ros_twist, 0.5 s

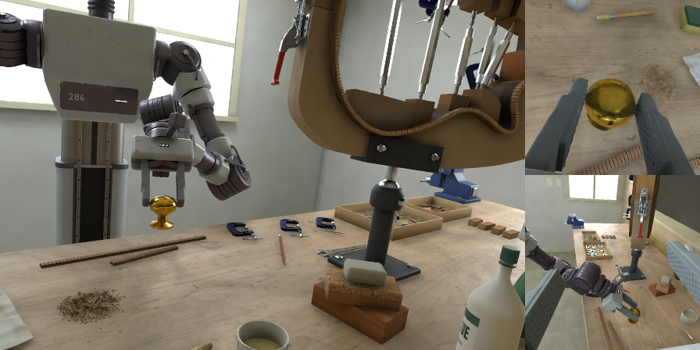R 434 -188 478, 6 100 -7, 94 -3 34, 104. L 567 73 125, 79 -11 -61, -14 -99 0, 47. Camera 1219 -80 326, -87 45 -20, 43 89 12

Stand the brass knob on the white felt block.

right_twist: {linear: {x: 0.001, y: 0.000, z: 0.000}, angular: {x: 0.00, y: 0.00, z: 0.00}}
right_gripper: {position: 0.104}
left_twist: {linear: {x: 0.164, y: 0.162, z: 0.013}, angular: {x: 0.01, y: 0.00, z: 0.72}}
left_gripper: {position: 0.037}
